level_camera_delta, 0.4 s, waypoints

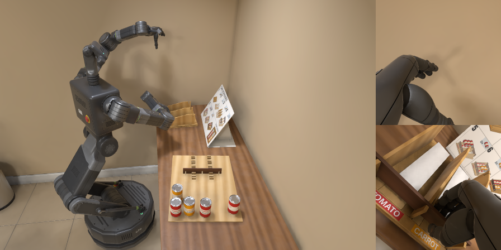R -170 1012 1600, 6 100 -6, 95 -4 32, 18, tips 15 31 124, 21 63 125, 3 64 125, -12 64 121, -28 65 109. L -183 477 1719, 19 87 46, -33 50 -80, 96, tips 15 12 123, 21 -106 124, 4 -106 125, -13 -107 122, -28 -104 102. Base. Camera 1843, 1 56 83, 100 -1 0

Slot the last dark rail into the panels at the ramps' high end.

R505455482500495500499t500499500i500500500m501500500r500500500l500501500 L500500500 B500500500
